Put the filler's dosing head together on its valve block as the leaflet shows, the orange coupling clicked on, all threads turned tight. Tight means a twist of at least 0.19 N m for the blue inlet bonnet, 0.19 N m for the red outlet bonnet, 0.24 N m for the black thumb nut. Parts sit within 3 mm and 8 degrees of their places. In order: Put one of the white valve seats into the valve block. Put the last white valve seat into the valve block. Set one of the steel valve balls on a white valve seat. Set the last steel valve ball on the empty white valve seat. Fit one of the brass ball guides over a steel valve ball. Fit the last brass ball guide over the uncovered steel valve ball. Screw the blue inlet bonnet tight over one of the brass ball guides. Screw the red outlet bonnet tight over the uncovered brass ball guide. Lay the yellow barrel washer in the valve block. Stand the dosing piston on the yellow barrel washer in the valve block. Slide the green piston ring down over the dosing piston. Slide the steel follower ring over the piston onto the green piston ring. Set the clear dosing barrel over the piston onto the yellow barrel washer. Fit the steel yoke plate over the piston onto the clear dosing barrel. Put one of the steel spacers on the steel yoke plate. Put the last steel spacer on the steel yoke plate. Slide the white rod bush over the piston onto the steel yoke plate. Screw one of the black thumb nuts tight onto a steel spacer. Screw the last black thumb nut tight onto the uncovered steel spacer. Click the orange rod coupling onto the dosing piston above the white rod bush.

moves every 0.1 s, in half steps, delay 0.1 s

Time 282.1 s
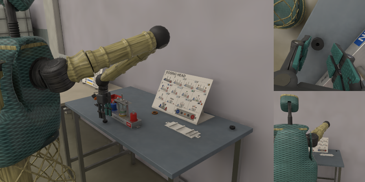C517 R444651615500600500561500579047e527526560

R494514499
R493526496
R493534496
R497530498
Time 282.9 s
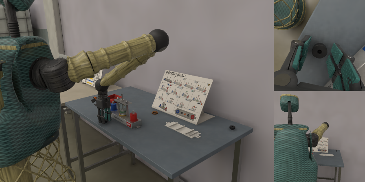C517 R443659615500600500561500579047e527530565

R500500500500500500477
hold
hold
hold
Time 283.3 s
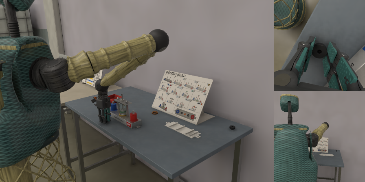C517 R443659615500600500561500579029e527531565

hold
R499500502500500500494
hold
hold
hold
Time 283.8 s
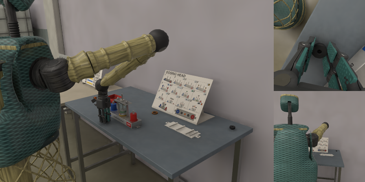C517 R443659615500600500561500579028e527531565

R498486499e502494492
R500470500e502484485
R501450503500494500500e498468480
R504432505498486499500e498454473
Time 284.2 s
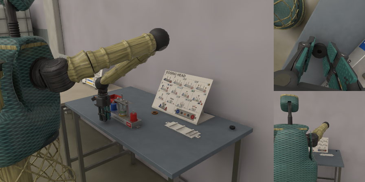C517 R443655615500600500561500579028e527529563

R515418514498470499500e497444463
R524412522500456500500e498442452
R530406527499444502500e497444447
R534404530499436502500e497452447
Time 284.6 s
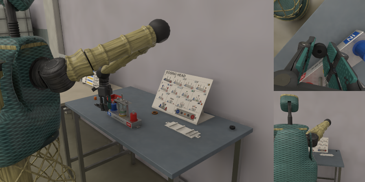C517 R447637618500600500538500592028e527518555

R539410533500430500500e499466451
R541422536500426500500e500478461
R543436537500422500500e501490471
R545446538500420500500e504498477
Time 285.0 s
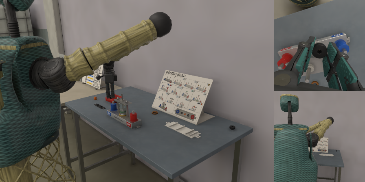C517 R456617627500600500479500598028e527510542

R540458534500426500500e505504484
R535466531500434500500e503506490
R526482523500448500500e502506497
R518502516501462498500e503510502
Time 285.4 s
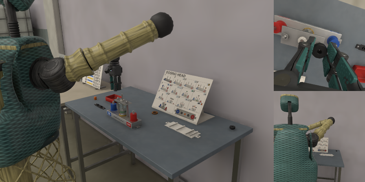C517 R464610633499600500436500577028e528511540

R511526509501478498500e504514509
R504542505e505520515
R499540502
R498528499500500500500
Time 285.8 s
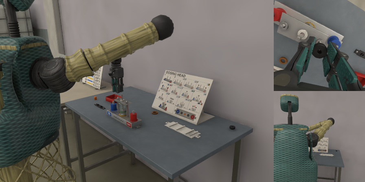C517 R466617634500600500429500570028e529514542

R498512499
hold
hold
R497504501
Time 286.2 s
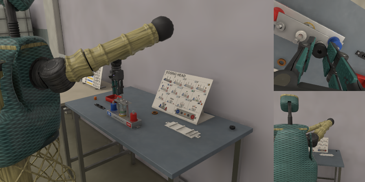C517 R466618634500600500428500570028e529515543

R497508501
R497514501
R498518499
R498516499
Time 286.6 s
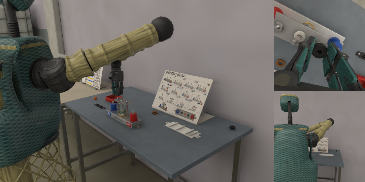C517 R465621634500600500428500570028e529515544

R498510499
hold
hold
R497504501500542500500e499500502
R498504499500586500500e498498503
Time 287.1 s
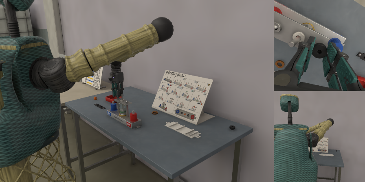C517 R465622634500600500431500572028e529516545

R497504501500604500500
R497502501500606500500e492484505
R497502501501604498500e492488505
R497502501501604498500
